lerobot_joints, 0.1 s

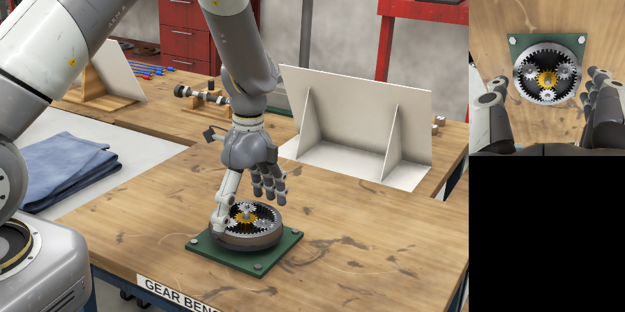R joints 23 41 18 103 -31 45 4, 600 -85 935, 0 0 -100, 99 -16 0, 152, tips 0 -89 177, 30 86 179, 0 89 178, -30 85 179. Torso joints 845. Base. Camera -283 -513 1500, 81 42 -42, 46 -89 1
{"j1.pos": 23.4, "j2.pos": 41.3, "j3.pos": 18.4, "j4.pos": 103.2, "j5.pos": -31.2, "j6.pos": 44.7, "j7.pos": 3.9, "grip.pos": 100, "thumb_x.pos": 0.0, "thumb_y.pos": -88.6, "thumb_z.pos": 177.0, "index_x.pos": 30.3, "index_y.pos": 85.9, "index_z.pos": 179.2, "middle_x.pos": 0.0, "middle_y.pos": 89.5, "middle_z.pos": 178.1, "ring_x.pos": -30.3, "ring_y.pos": 85.3, "ring_z.pos": 179.0, "t1.pos": 844.8, "forward.pos": 0.0, "left.pos": 0.0, "turn_left.pos": 0.0}

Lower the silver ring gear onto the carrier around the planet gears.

{"j1.pos": 24.2, "j2.pos": 37.7, "j3.pos": 19.5, "j4.pos": 103.3, "j5.pos": -30.5, "j6.pos": 48.8, "j7.pos": 1.3, "grip.pos": 100, "thumb_x.pos": 0.0, "thumb_y.pos": -92.7, "thumb_z.pos": 175.6, "index_x.pos": 30.3, "index_y.pos": 89.6, "index_z.pos": 178.3, "middle_x.pos": 0.0, "middle_y.pos": 90.5, "middle_z.pos": 177.7, "ring_x.pos": -30.3, "ring_y.pos": 90.2, "ring_z.pos": 178.0, "t1.pos": 844.8, "forward.pos": 0.2, "left.pos": 0.0, "turn_left.pos": 0.0}
